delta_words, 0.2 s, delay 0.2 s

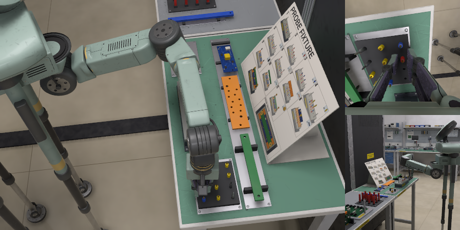R 21 1071 524, 0 100 -1, -100 0 4, 20. Camera 1918, -5 81 59, 100 6 0

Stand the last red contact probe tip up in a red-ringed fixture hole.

R down 10 cw 1 close 20
